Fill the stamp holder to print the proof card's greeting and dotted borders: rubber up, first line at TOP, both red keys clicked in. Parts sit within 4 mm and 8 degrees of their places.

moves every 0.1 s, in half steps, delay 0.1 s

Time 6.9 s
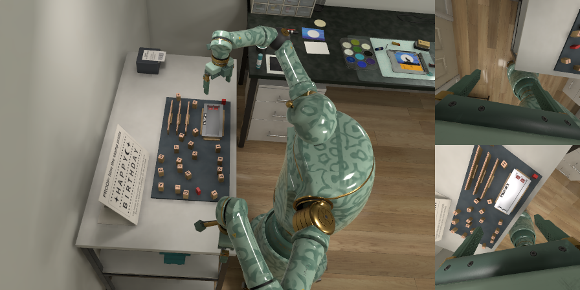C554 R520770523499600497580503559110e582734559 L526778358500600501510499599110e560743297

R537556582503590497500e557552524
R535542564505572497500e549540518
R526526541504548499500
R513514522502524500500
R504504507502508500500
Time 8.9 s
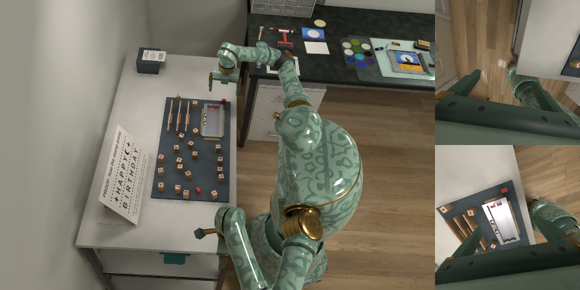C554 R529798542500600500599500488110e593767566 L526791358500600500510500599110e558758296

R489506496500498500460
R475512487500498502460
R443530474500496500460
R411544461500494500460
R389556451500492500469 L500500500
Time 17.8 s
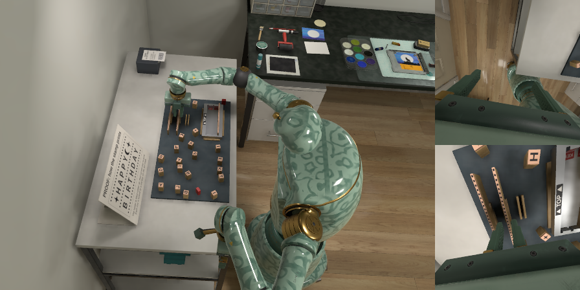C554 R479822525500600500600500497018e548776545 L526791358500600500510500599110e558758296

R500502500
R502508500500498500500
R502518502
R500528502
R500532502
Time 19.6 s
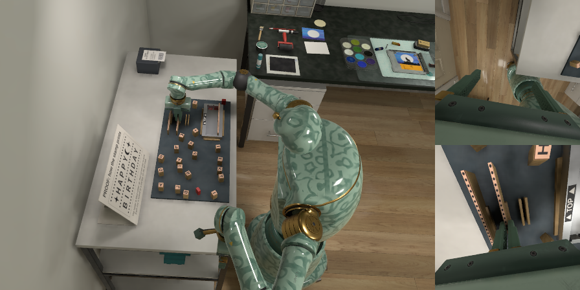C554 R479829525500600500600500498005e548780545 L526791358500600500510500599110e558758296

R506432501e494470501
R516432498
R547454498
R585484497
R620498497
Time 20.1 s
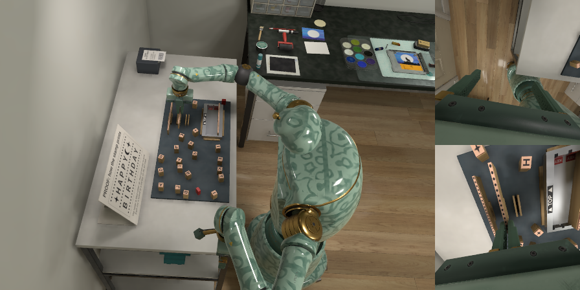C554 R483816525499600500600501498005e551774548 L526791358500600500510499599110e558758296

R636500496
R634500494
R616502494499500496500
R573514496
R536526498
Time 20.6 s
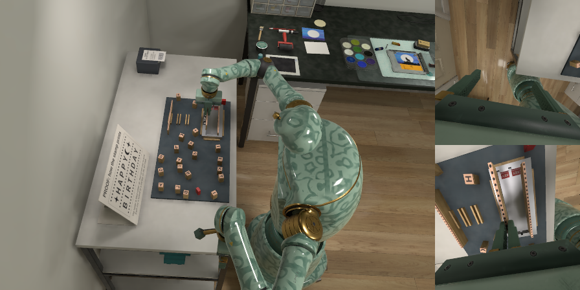C554 R514815524499600500600501498005e575774561 L526791358500600501510499599110e558758296

R512532499
R504530501
R502518500
hold
hold
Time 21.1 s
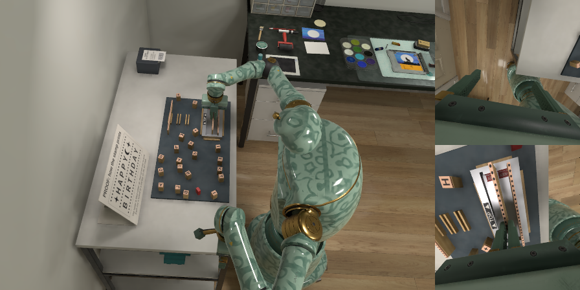C554 R519822524500600500600500498005e579776563 L526791358500600500510500599110e558758296

hold
R500502500
R500506502
R500508502
R500508500
R500510500
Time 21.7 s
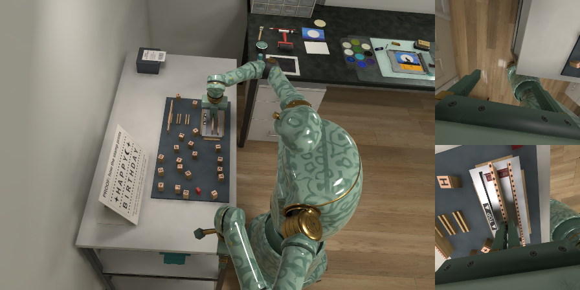C554 R519823524500600500600500498005e579777563 L526791358500600500510500599110e558758296

R500512500
R500514500
R500514500
R500510500
R500506500
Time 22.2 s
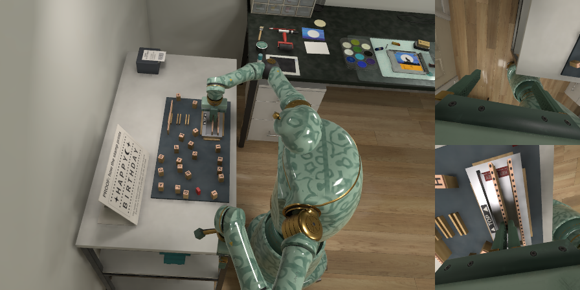C554 R519827524500600500600500498005e579778563 L526791358500600500510500599110e558758296

hold
hold
R500500500
hold
R500500500500500500510
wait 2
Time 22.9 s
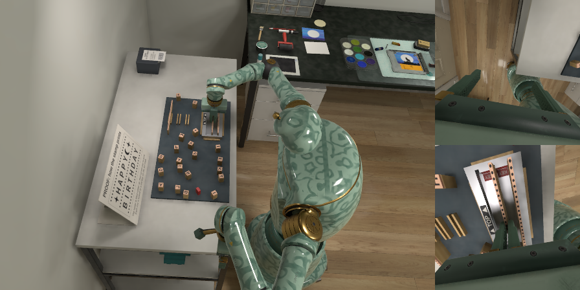C554 R519828524500600500600500498005e579778563 L526791358500600500510500599110e558758296

hold
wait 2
R502478500
R500458500500500500503
R488452501
R467462499
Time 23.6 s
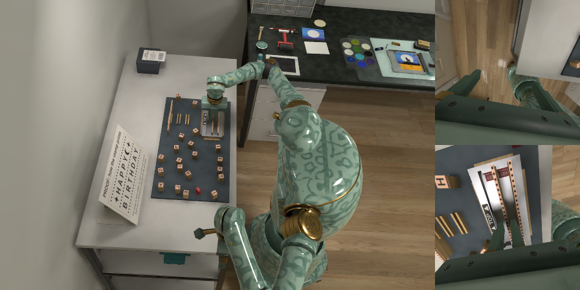C554 R519824524500600500600500498018e579777563 L526791358500600500510500599110e558758296

R425478503
R388492503
R366498504
R357500503500500502500e390500432
R360506505
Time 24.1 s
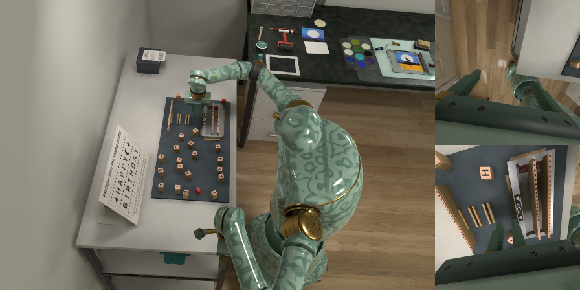C554 R497818525501600499600499498018e561775555 L526791358500600500510500599110e558758296

R374512504
R411514504
R449514501
R478510503
hold
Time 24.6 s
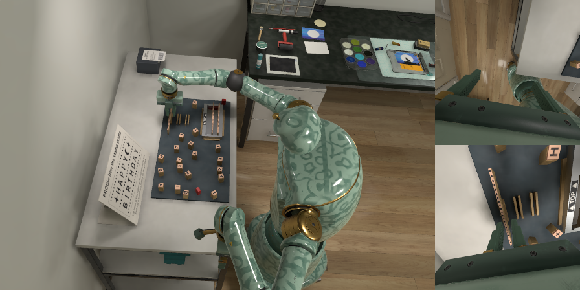C554 R470821525501600499600499498018e540774537 L526791358500600500510500599110e558758296

hold
hold
R500506500
R500516500
R500526500
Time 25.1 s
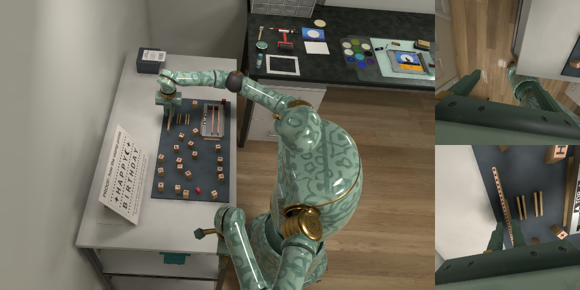C554 R469822526500600500600500498018e540775536 L526791358500600500510500599110e558758296

R502532502
R502526502
R500514500
hold
R502500500
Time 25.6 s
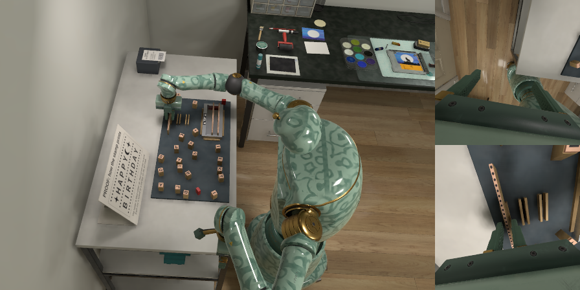C554 R469829526500600500600500498018e540778536 L526791358500600500510500599110e558758296

R502500500500500500482
hold
hold
hold
hold
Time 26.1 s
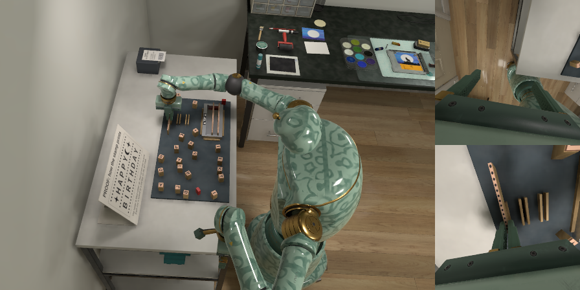C554 R469829526500600500600500498005e540778536 L526791358500600500510500599110e558758296

hold
R502476500
R502452500
R504432501
R512430499
R538454497
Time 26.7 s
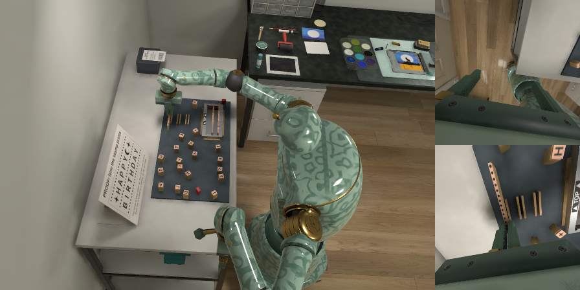C554 R469819526500600500600500497005e540774537 L526791358500600500510500599110e558758296

R567484497e551510552
R594498499e568522565
R610500498
R616500496
R616500494
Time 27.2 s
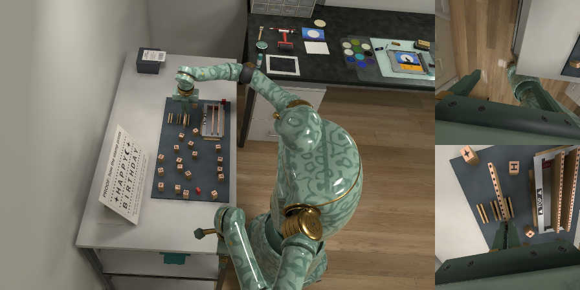C554 R490815525499600500600501498005e554774550 L526791358500600501510499599110e558758296

R606500497
R592502498
R559514497500500498500
R528526498
R508532498
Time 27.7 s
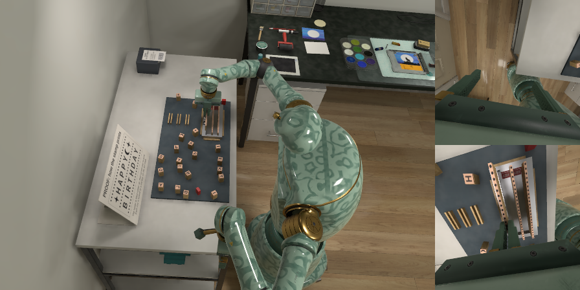C554 R512817524499600500600501498005e572775560 L526791358500600501510499599110e558758296

R502530500
R502518500
hold
hold
hold
R500502502
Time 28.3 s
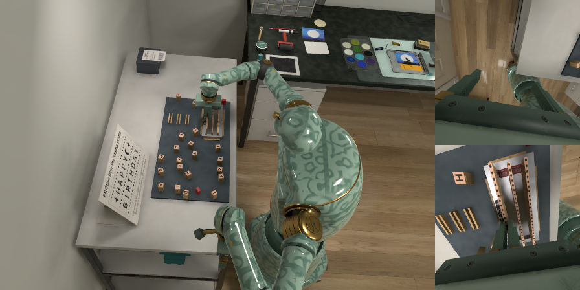C554 R512822524500600500600500498005e574777561 L526791358500600500510500599110e558758296

R500508502
R500508502
R500508500
R500510500
R500514500
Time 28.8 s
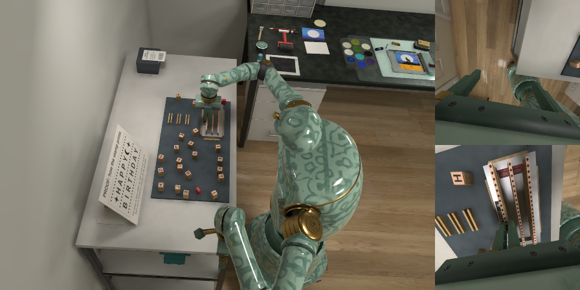C554 R512824524500600500600500498005e574778561 L526791358500600500510500599110e558758296

R500514500
R500512500
R500510500
R500506500
R500502500
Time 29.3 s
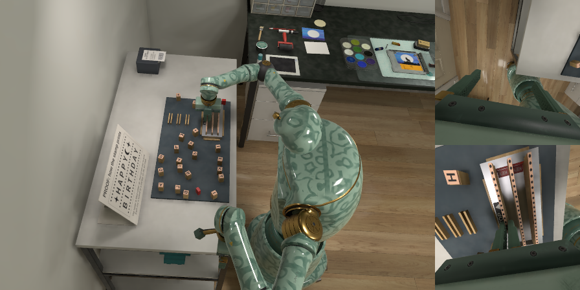C554 R512827524500600500600500498005e574779561 L526791358500600500510500599110e558758296

hold
hold
R500500500500500500510
hold
hold
hold
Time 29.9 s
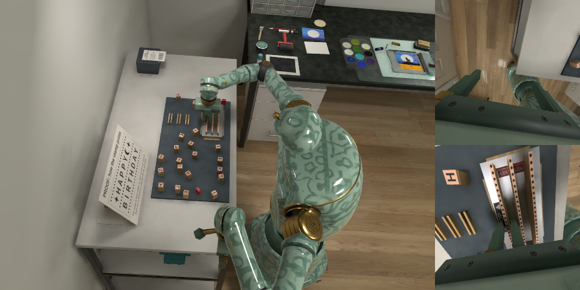C554 R512828524500600500600500498015e574779561 L526791358500600500510500599110e558758296

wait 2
R502478500
R502456498500498500512
R496452493500490500500
R488464484500480500500
R474480465500458500500
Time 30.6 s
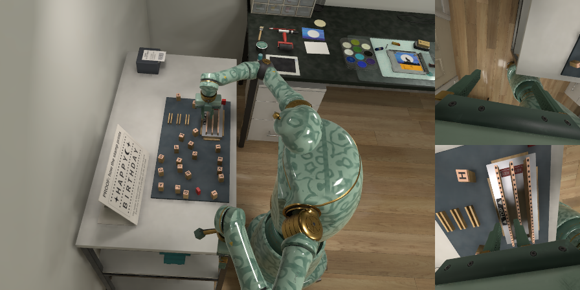C554 R511820523500600500600500502027e573777561 L526791358500600500510500599110e558758296

R459492446500436500500
R453504437500426500500
R454510441500428502500
R468514458500448502500
R482514475500470502500
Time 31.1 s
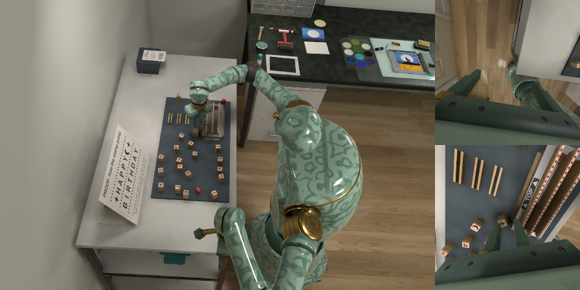C554 R501820510500600500583500556027e559775554 L526791358500600500510500599110e558758296

hold
hold
hold
hold
R502508498500498500500
R502516498e500516498
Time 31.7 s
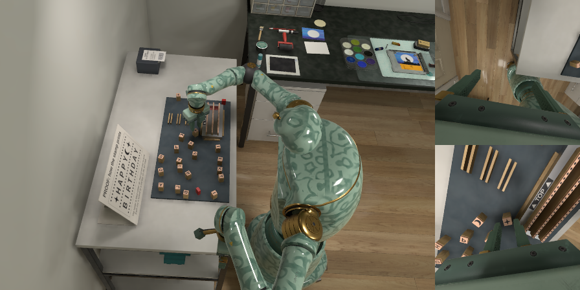C554 R499822508500600500578500562027e556776552 L526791358500600500510500599110e558758296

R502520498
R500518500
R500514500
R500508500
R502504500
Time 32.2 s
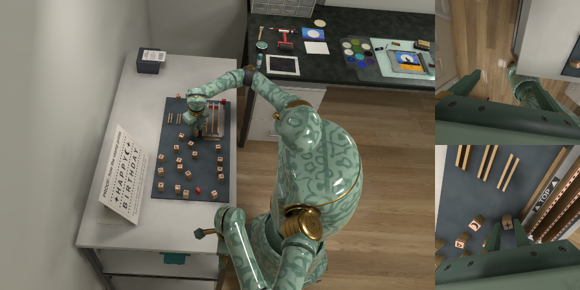C554 R499826507500600500578500563027e556779551 L526791358500600500510500599110e558758296

hold
hold
R500498502500500500473
hold
hold
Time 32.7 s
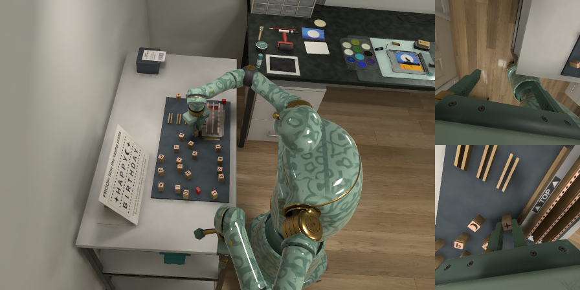C554 R499827507500600500578500563019e556779551 L526791358500600500510500599110e558758296

hold
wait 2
R502476500
R502452500
R504436499500502500500
R508434500500508500500
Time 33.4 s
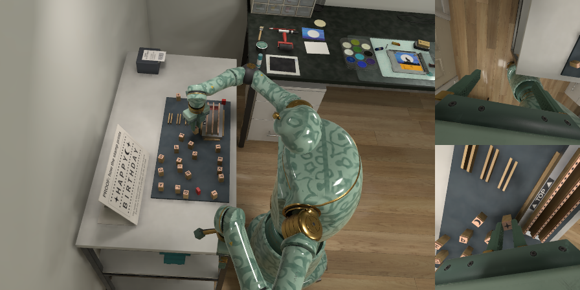C554 R499820507500600500578500563019e556777552 L526791358500600500510500599110e558758296

R527456500500532498500
R546484502500558498500
R561504505500578498500
R565506506500584500500
R550508505500564500500e535524519
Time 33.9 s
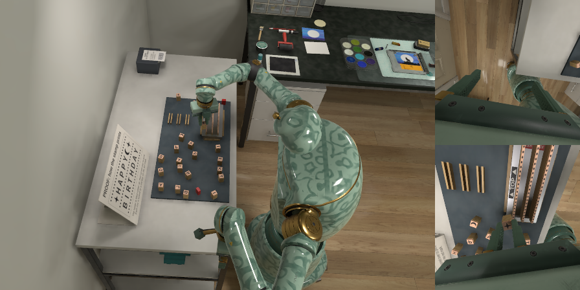C554 R509814508500600500598500522019e560774555 L526791358500600500510500599110e558758296

R529508502500538498500
R512506499500516498500
hold
hold
R500500500500500500500
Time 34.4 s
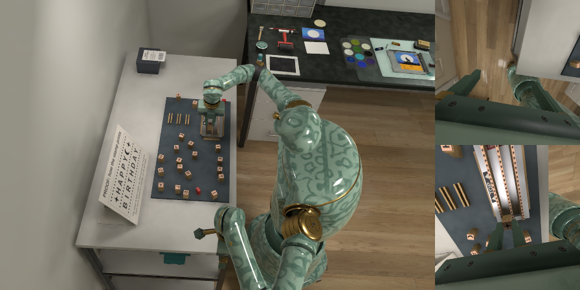C554 R515815508500600500600500498019e565777557 L526791358500600500510500599110e558758296

hold
R500504500
R500508500
R500516500
R500522500
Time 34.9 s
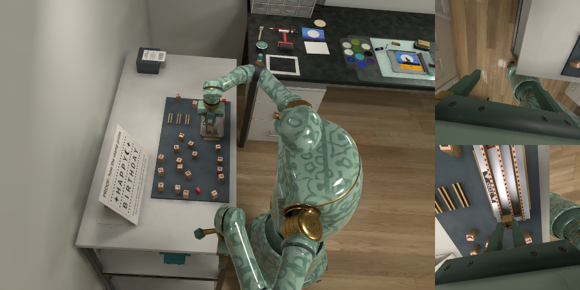C554 R515816508500600500600500497019e565778557 L526791358500600500510500599110e558758296

R502528500
R502530500
R502524500
R502516500
hold
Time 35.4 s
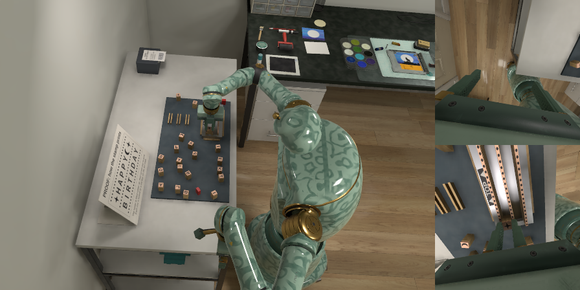C554 R515823508500600500600500498019e566781557 L526791358500600500510500599110e558758296

R500502500
hold
hold
R502498500500500500510
R502498500500500500508
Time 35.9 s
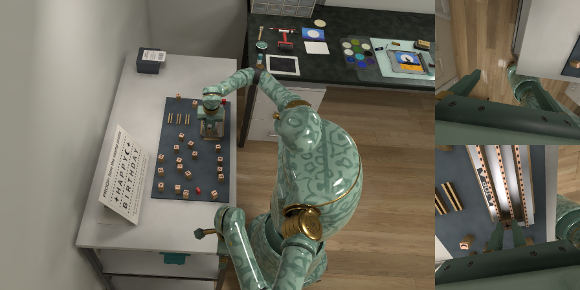C554 R515824508500600500600500498019e566782557 L526791358500600500510500599110e558758296

hold
hold
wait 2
R500486500
R496474499500502500500
R478472493500506500500
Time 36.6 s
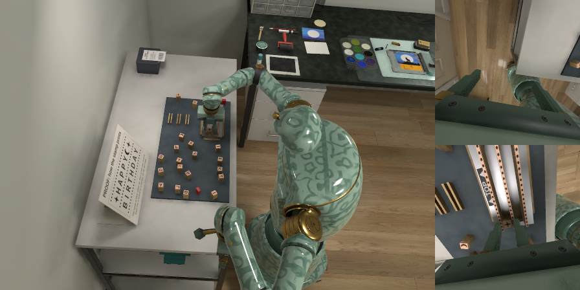C554 R515823508500600500600500497027e566781557 L526791358500600500510500599110e558758296

R456480485500514500500
R425488478500524500500
R401496471500530500500
R395504470500532500500
R404510473500530502500
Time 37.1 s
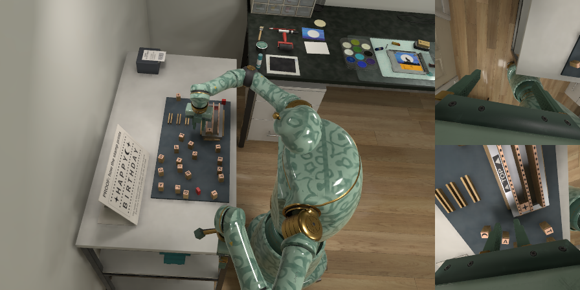C554 R500819504501600500598499482027e554779549 L526791358500600500510500599110e558758296

R432514480500522502500
R460512488500512502500
R485508497
R496502501
hold
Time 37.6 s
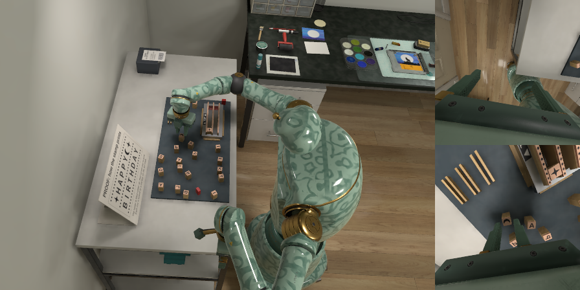C554 R484822500501600500594499466027e543780539 L526791358500600500510500599110e558758296

hold
R500508498
R498516498
R498518498
R500516500
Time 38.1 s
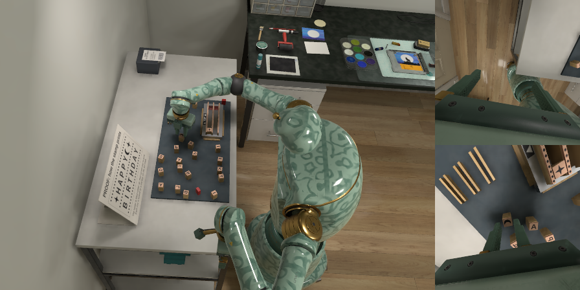C554 R484824500500600500594500466027e543781539 L526791358500600500510500599110e558758296

R500512500
R500508500
R502504500
hold
hold
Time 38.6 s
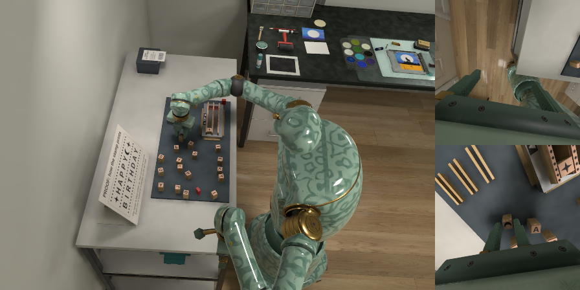C554 R484827499500600500594500466027e543783539 L526791358500600500510500599110e558758296

R500500500500500500473
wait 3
R502498500
hold
hold
R502476500
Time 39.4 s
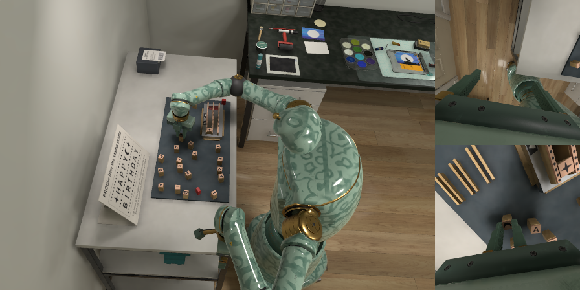C554 R484827499500600500594500466019e543783539 L526791358500600500510500599110e558758296

R502452502
R504434501500498502500
R511436504500496500500
R534458513500490500500
R560484528500484500500
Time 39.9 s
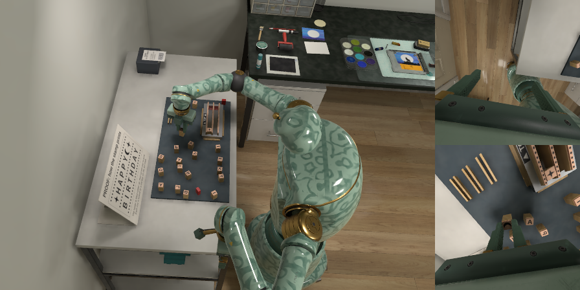C554 R485815500500600500594500467019e543776540 L526791358500600500510500599110e558758296

R585498538500476500500
R596500544500472498500
R600504543500470498500
R593508540500472498500
R568510530500480498500
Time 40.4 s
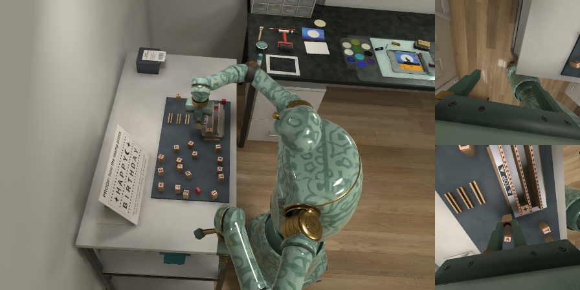C554 R505813509499600500599501488019e560774554 L526791358500600501510499599110e558758296

R538508516500490498500
R516504507
hold
hold
hold
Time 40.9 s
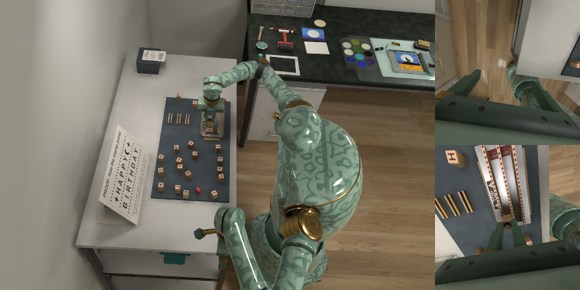C554 R515815513500600500600500497019e569774559 L526791358500600500510500599110e558758296

R502504500
R502512500
R500518502
R500520500
R502526500
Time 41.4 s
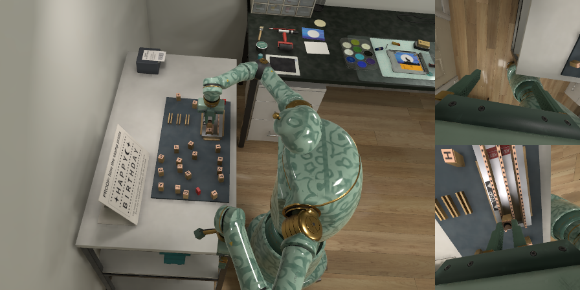C554 R515818513500600500600500497019e569775559 L526791358500600500510500599110e558758296

R502530498
R502524500
R500516500
R500508500
hold
